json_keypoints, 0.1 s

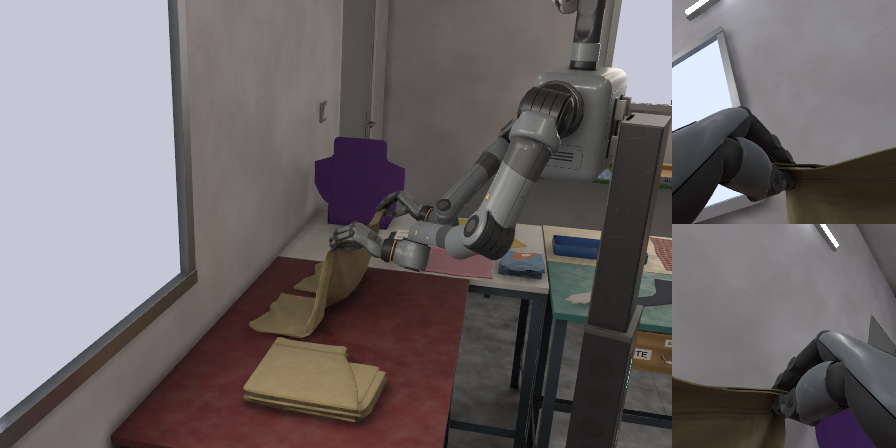R 629 -143 272, 89 8 -46, 46 -25 85, 0, tips 16 39 124, 24 51 125, 6 51 126, -13 47 121. L 594 202 272, 88 10 -46, -41 -33 -85, 0, tips 14 -40 124, 24 -52 125, 6 -52 125, -13 -47 120. Base. Camera -267 1720 911, 47 -82 -32, -86 -50 3
{"right": {"points": [523.1, -152.6, 327.2, 624.9, -141.0, 263.8, 634.1, -146.0, 280.9], "thumb": [15.7, 39.0, 124.2], "index": [23.9, 51.5, 124.8], "middle": [5.6, 50.7, 126.2], "ring": [-12.6, 47.3, 121.1]}, "left": {"points": [488.2, 190.1, 326.7, 590.1, 198.6, 263.2, 598.2, 205.1, 280.2], "thumb": [14.1, -39.8, 124.0], "index": [23.9, -51.5, 125.2], "middle": [5.6, -52.5, 125.2], "ring": [-12.6, -47.1, 120.5]}, "base": [0.0, 0.0, 0.000]}

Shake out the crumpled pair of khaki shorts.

{"right": {"points": [495.3, -155.6, 302.1, 594.7, -143.6, 235.1, 604.5, -148.4, 251.9], "thumb": [21.4, 72.8, 107.8], "index": [22.9, 34.5, 116.8], "middle": [5.6, 38.1, 119.6], "ring": [-12.8, 47.6, 121.0]}, "left": {"points": [459.5, 187.6, 301.1, 559.2, 195.9, 234.1, 568.0, 202.2, 250.9], "thumb": [21.2, -73.5, 107.1], "index": [21.9, -30.9, 115.4], "middle": [5.6, -41.4, 119.0], "ring": [-13.1, -47.0, 120.4]}, "base": [-0.2, 0.0, 0.000]}
